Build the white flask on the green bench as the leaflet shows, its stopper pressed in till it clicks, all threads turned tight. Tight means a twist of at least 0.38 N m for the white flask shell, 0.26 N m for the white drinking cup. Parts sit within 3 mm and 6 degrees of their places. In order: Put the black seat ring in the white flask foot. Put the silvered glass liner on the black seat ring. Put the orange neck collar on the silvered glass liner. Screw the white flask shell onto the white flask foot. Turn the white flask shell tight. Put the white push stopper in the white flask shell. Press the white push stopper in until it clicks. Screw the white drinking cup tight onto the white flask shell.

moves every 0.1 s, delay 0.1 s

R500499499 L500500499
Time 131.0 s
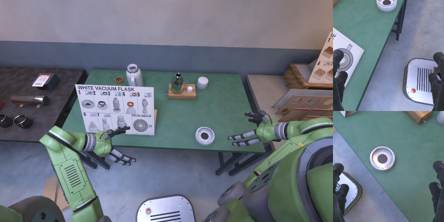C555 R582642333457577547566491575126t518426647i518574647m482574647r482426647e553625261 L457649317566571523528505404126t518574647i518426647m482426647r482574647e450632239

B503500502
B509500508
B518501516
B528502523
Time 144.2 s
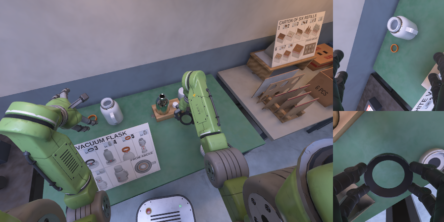C555 R525659358500600500596500470061t519461646i518538646m482538646r482462646e541607283 L418607333478573564558563448126t518574647i518426647m482426647r482574647e444628256

B492508437
B492507443
B493506449
B494505456
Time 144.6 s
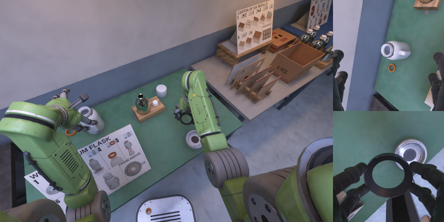C555 R525659358500600500596500470061t519461646i518538646m482538646r482462646e541607283 L418607333478573564558563448126t518574647i518426647m482426647r482574647e444628256

B495504463
B496503471
B497503480
B498502488
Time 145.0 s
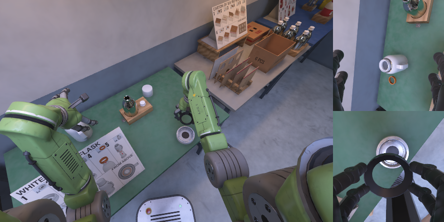C555 R525659358500600500596500470061t519461646i518538646m482538646r482462646e541607283 L418607333479573565558563448126t518574647i518426647m482426647r482574647e444628256

hold
hold
R500513499e500512499 Le500499500 B500500500
R501528498
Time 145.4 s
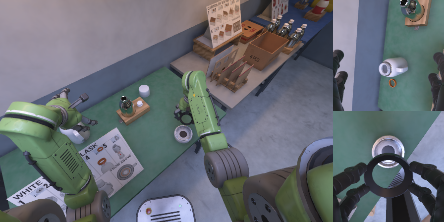C555 R525659358500600500595500470061t519461646i518538646m482538646r482462646e541608283 L418607333479573565558563448126t518574647i518426647m482426647r482574647e444628256

R501539497
R500543497
R500544497
R500540498501499501500
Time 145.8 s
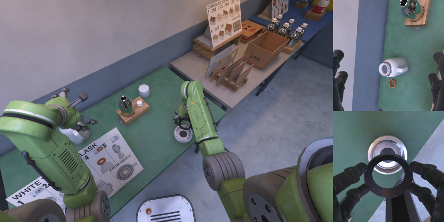C555 R525673357501600499596499470061t519461646i518538646m482538646r482462646e541614282 L418606333479573565558563448126t518574647i518426647m482426647r482574647e444627256

R500532498
R500523499501500500500
R500512499
hold
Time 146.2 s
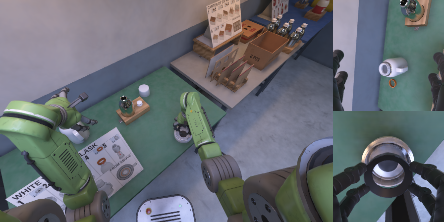C555 R525688357500600499596500471061t519461646i518538646m482538646r482462646e541620282 L418607333479573565558563448126t518574647i518426647m482426647r482574647e444627256

hold
hold
R501505499
R501510500
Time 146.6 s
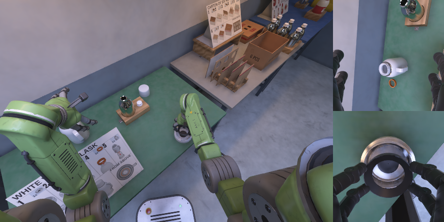C555 R525689357500600500596500471061t519461646i518538646m482538646r482462646e541620281 L418606333479573565558563448126t518574647i518426647m482426647r482574647e444627256

R500512500
R500511500
R500509499
R500505498
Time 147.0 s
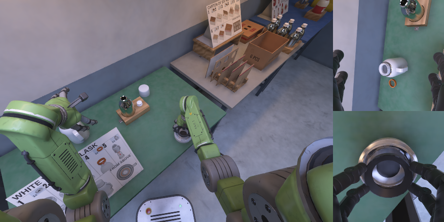C555 R525694357500600500596500471061t519461646i518538646m482538646r482462646e541622282 L418607333479573565558563448126t518574647i518426647m482426647r482574647e444627256

R500502499
R501500499
hold
hold
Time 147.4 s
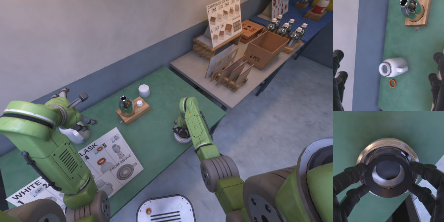C555 R525695357500600500596500471061t519461646i518538646m482538646r482462646e541622282 L418607333479573565558563448126t518574647i518426647m482426647r482574647e444627256

Rt500508499i500488499m500487499r500512499
Rt500503500i500496500m500496500r500504500
Rt500499500i500501500m500501500r500499500
Rt500499500i500501500m500501500r500499500
Rt500498500i500502500m500502500r500498500
Rt500498500i500502500m500502500r500498500
Rt500497500i500502500m500502500r500498500
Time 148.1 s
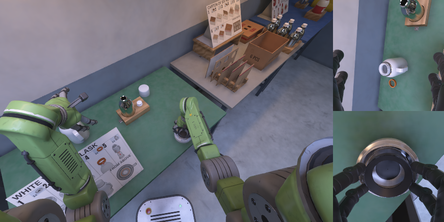C555 R525695357500600500596500471065t519459646i518540646m482540646r482460647e541622282 L418607333479573565558563448126t518574647i518426647m482426647r482574647e444627256

Rt500499500i500502500
hold
Rm500501500
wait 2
R496485500502499501500t500495500i500505500m500506500r500494500
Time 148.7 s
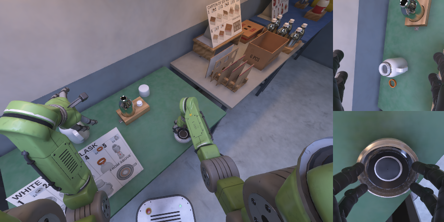C555 R525695357500600500596500471069t519458646i518542646m482542646r482458647e541622282 L418607333479573565558563448126t518574647i518426647m482426647r482574647e444627256

R491471502505498501500t500489500i500511500m500511500r500489500
R483469506510495502500t500484500i500516500m500516500r500484500
R476475509514493503500t500487500i500514500m500513500r500487500
R473480511515493503500
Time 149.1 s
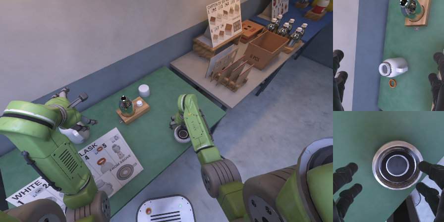C555 R520685359497599511597505476094t519445647i518554647m482554647r482446647e541621278 L418607333479573565558563448126t518574647i518426647m482426647r482574647e444627256

R472483511516493503500r500496500
R472484511516492504500i500501500
R472484511516492504500
R471484512517492503500
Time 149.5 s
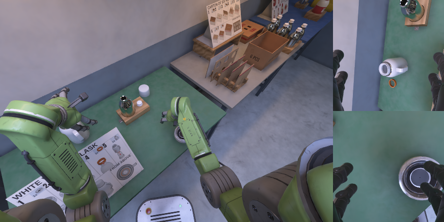C555 R507677365491594533599514490104t519440647i518560647m482559647r482440647e540623273 L418607333479573565558563448126t518574647i518426647m482426647r482574647e444627256

R470484512517492503500
R467484512516492503500
R464483512516491502500
R460483513514489501500
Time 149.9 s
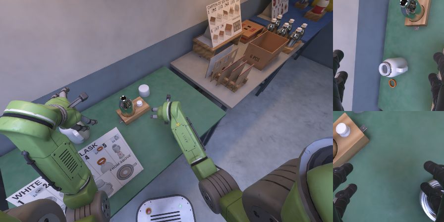C555 R493670372482583553598517505104t519440647i518560647m482559647r482440647e539625270 L418606333479573565558563448126t518574647i518426647m482426647r482574647e444627256

R456483513512488500500
R453484512509488498500
R452485510505487496500
R451485509503487495500
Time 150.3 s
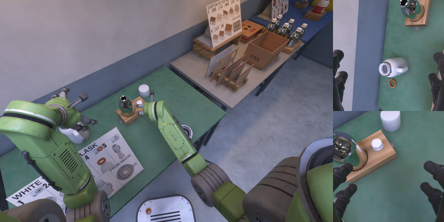C555 R473663378474575561596513525104t519440647i518560647m482559647r482440647e534625275 L418607333479573565558563448126t518574647i518426647m482426647r482574647e444627256

R451485507503487495500
R454485504505486496500
R459484502508487497500
R470486501508490499500
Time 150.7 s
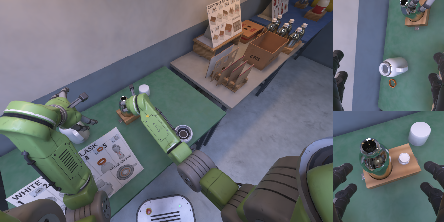C555 R450656381466572561589502546104t519440647i518560647m482559647r482440647e522619284 L418607333479573564558563448126t518574647i518426647m482426647r482574647e445627256

R481489500506494501500
R492495499504497501500
hold
hold
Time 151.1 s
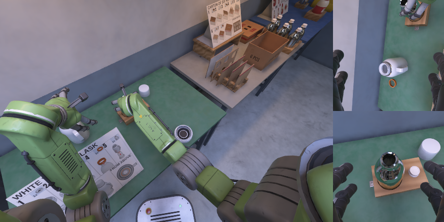C555 R444653381463568563586500551104t519440647i518560647m482559647r482440647e520619285 L418607333479573565558563448126t518574647i518426647m482426647r482574647e444627256

hold
R501499499
hold
R501498499
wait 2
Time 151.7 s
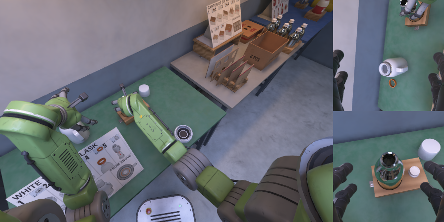C555 R444653381463568563586500551104t519440647i518560647m482559647r482440647e520619285 L418607333479573565558563448126t518574647i518426647m482426647r482574647e444627256

hold
R498509506t500502500i500498500m500498500r500501500
R494519513t500508501i500490501m500490501r500509501
R491527517t500502500i500498500m500498500r500501500
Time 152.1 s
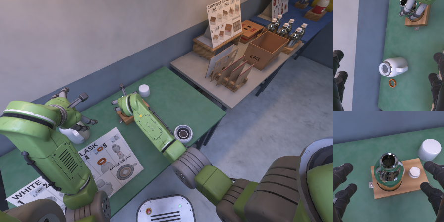C555 R443656383463568563586500551102t519441647i518559647m482559647r482440647e519619286 L418606333479573565558563448126t518574647i518426647m482426647r482574647e444627256

R489529520t500504501i500494501m500494501r500506501
R489530519t500497499i500503499m500504499r500498499
R490527517
R493522513
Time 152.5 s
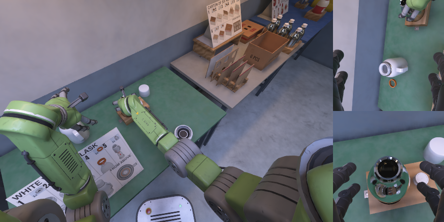C555 R439669391463568563586500551095t519444647i518555647m482555647r482445647e514618293 L418607333479573565558563448126t518574647i518426647m482426647r482574647e445627256

R495515509i500502500e490489514
R498507504e494491508
Re498497503
hold
